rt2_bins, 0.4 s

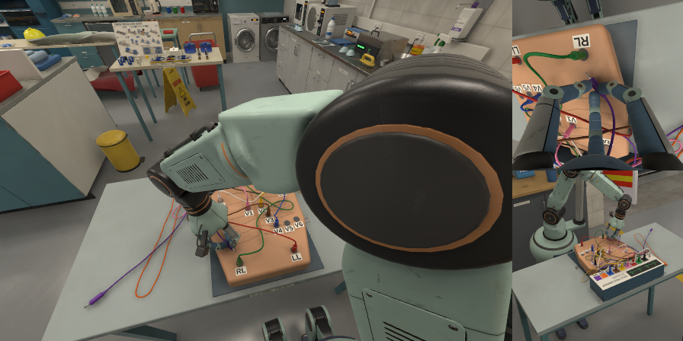R 291 221 83, -19 -26 -95, 56 76 -32, 9, tips 0 -18 146, 8 3 145, -10 0 145. Base. Head -13 46. Camera 57 192 586, 68 -16 -72, -22 -97 0

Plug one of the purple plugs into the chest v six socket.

0 128 128 126 128 128 128 255 128 128 128 128 128 128 128 128 128 128 128 128 128 128
